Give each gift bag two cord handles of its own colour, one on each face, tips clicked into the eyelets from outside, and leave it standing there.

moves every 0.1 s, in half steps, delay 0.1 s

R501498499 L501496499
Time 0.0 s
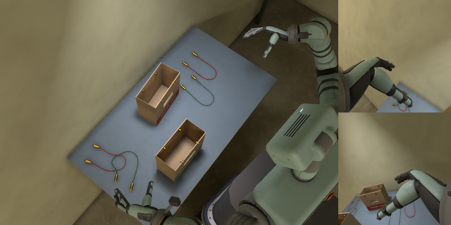C567 R573741412427546449441497581081t513490603i518589604m503590605e658785413 L473738290478548585597501524080t513510603i518411604m503411605e517754194

R503490497e524478497 L503490497
R504472496501500501500e560436491 L504474496501500501500e491490503
R506454495e574404482 L507456493e484480504
R506448495e567394478 L506448495e484464504
R503448497e554394479 L503448497e487454504
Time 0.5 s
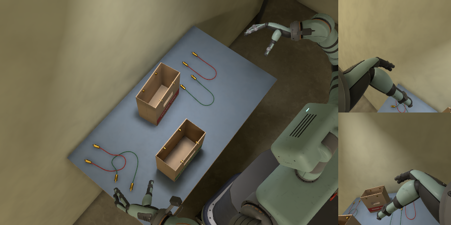C567 R574732412427546449441496581081t513490603i518589604m503590605e672766410 L474730289478547586597502524080t513510603i518411604m503411605e515749195

R501456501e543404482 L500454500e487456504
R498468504e535418481 L497466503e490464504
R497482506e529434484 L496482504499500499500e494476503
R500496503499500499500e519462491 Le493490501
Re507486496
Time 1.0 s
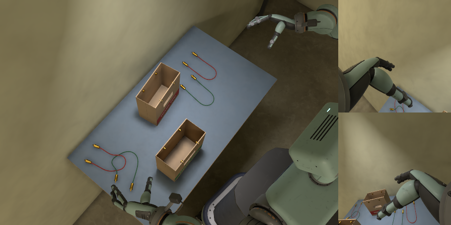C567 R574726412427546449441497581081t513490603i518589604m503590605e681747405 L473723290478548585597501524080t513510603i518411604m503411605e513742195

hold
L501496499
hold
E498508
E492527
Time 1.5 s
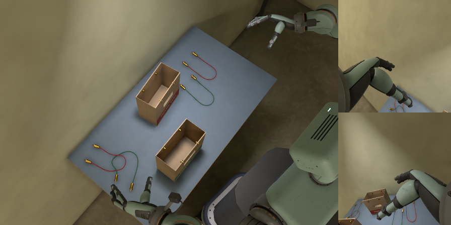C567 R574726413427546449441497581081t513490603i518589604m503590605e682746405 L473723290478548585597501524080t513510603i518411604m503411605e513742195

E485547
E483553
R501496499 E488539
hold
hold
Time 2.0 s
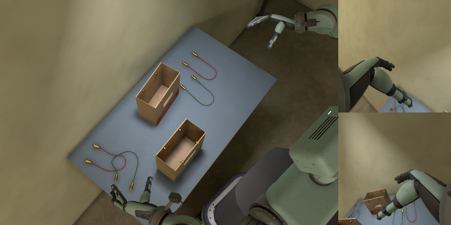C567 R574726413427546449441497581081t513490603i518589604m503590605e681746405 L473723290478548585597501524080t513510603i518411604m503411605e513742195

hold
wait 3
L503498500
L504500501501502499500
L507502507503504494500
L513504515507508490500
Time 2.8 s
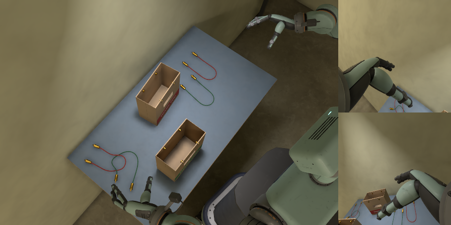C567 R574726413427546449441497581081t513490603i518589604m503590605e681746405 L474724291480547586597499523080t513510603i518411604m503411605e512742195

L522508526511514483500
L530510533515520475500
L538512538519526468500
L548510545524528459500e488512510
L557502547528532452500e486514512
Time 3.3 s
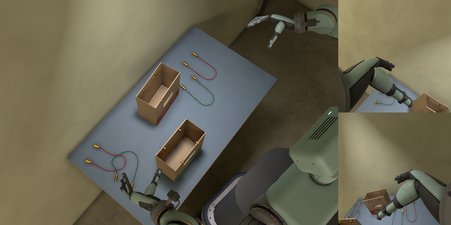C567 R574726413427546449441497581081t513490603i518589604m503590605e681746405 L483727301509534594596472502080t513510603i518411604m503411605e509745198

L566494550531534447500e482514516
L571484550533536438500e478516521
L572474545536538429500e475522526
L572458540537538419500e475518526
L566444532536536411500e476514529
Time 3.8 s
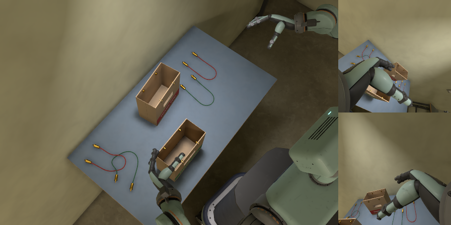C567 R574726413427546449441497581081t513490603i518589604m503590605e681746405 L501722313544493589564432463080t513510603i518411604m503410605e503749204

L555434526533534403500e473516532
L538428521529534396500e470518538
L518424519524534389500e470514538
L495428520517530382500e472510539
L475438526508528379500e470506544
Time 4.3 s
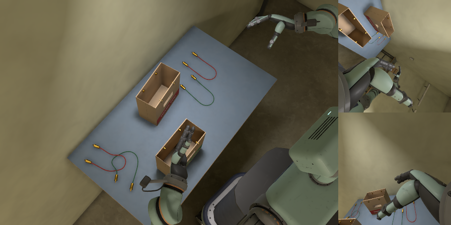C567 R574726413427546449441497581081t513490603i518589604m503590605e681746405 L511701320528430566472428436080t513510603i518411604m503410605e496752214

L460454534501526378500e470506544
L449476543491524377500e473502543
L445498553483522378500e475498542
L448522561474520381500
L456546565467518385500
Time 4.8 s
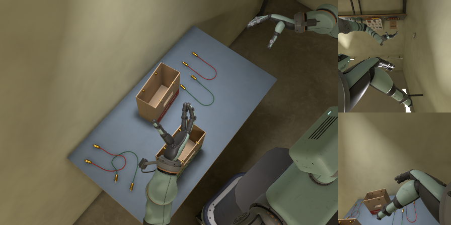C567 R574726413427546449441497581081t513490603i518589604m503590605e682746405 L496695333461443572412500452080t513510603i518411604m503410605e488751225

L468562566461516392500e479486540
L485576563455516398500e480484539
L503586555450514404500e483480536
L517588543447512413500e486478533
L530588533446510423500e487476532
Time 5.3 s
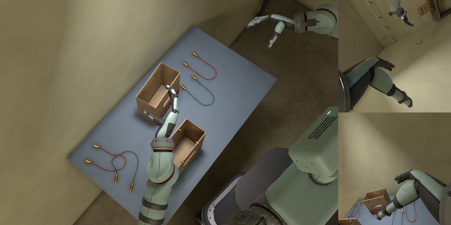C567 R573725413427546449441497581081t513490603i518589604m503590605e682746405 L491718350453523585437559449080t513510603i518411604m503410605e483748236

L538582521448508433500e488474527
L541574508450508440500e491476524
L544564500453508448500e491484522
L541552494457506458500
L539542490462504465500
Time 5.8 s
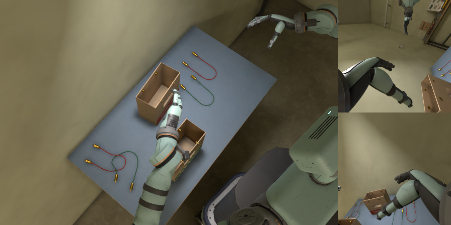C567 R574726413427546449441497581081t513490603i518589604m503590605e682746405 L502741354489577563468557424080t513510603i518411604m503410605e481742242

L534532487468504470500
L528524488475504477500
L521514489482504484500
L512506492490502490500
hold
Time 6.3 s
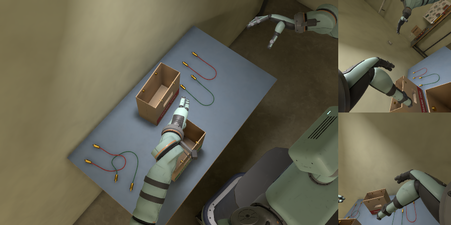C567 R574725413427546449441497581081t513490603i518589604m503590605e682746405 L510749351510590542477543413080t513510603i518411604m503410605e480740245

hold
L501498499
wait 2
R500496494497500503500
R497492486489498506500e496504502
R494486478479494508500e499500501
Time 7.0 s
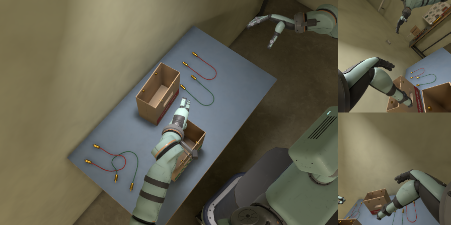C567 R573725412427544448441498581081t513490603i518589604m503590605e681747405 L510750351511590541478543412080t513510603i518411604m503410605e480740245

R490478469468490511500e493504504
R487470464457488517500e490506505
R487462461446486520500e490506505
R490454461434484521500e490508505
R494446465423482521500e486510506
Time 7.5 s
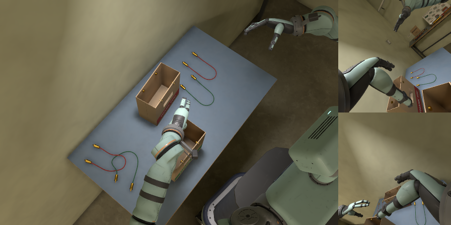C567 R570715402431502428430523568081t513490603i518589604m503590605e680747406 L510750351511590541478543412080t513510603i518411604m503410605e480740245

R495440473413482520500e486510506
R497436486402482518500e482512508
R497436503393480515500e482512508
R495444523384478513500e482512508
R492456539376478507500e482512508
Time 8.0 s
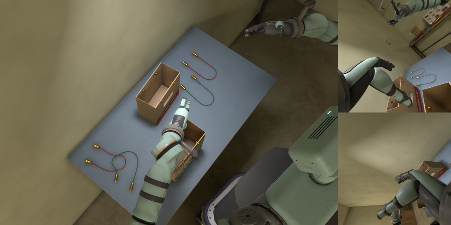C567 R569698400446436446417552522081t513490603i518589604m503590605e676750408 L510750351510590541478543412080t513510603i518411604m503410605e480740245

R485474554370478502500e482512508
R478496564367478496500
R470522568364480491500
R463552561362480487500
R458576548365480481500e479508508
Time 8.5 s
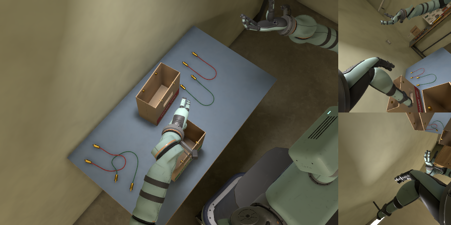C567 R562698420446424537422529445081t513490603i518589604m503590605e671753410 L510750351510590541478543412080t513510603i518411604m503410605e480740245

R457594528367480475500e480506506
R459608506372480471500e480504506
R465614484378482466500e480502506
R472614463385484462500e480502506
R481606444395484460500e483498506
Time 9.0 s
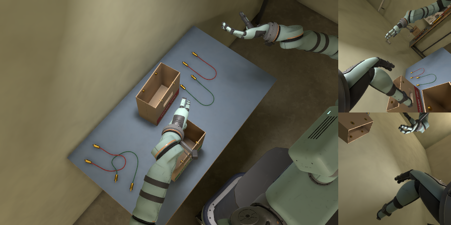C567 R551730425428516567432467435081t513490603i518589604m503590605e665755411 L510750351511590541478543412080t513510603i518411604m503410605e480740245

R492594432405486458500e483498506
R503582426415486459500e482502505
R510566425425488460500e485500505
R514552429436488463500e485498505
R516538436448490468500e486500503
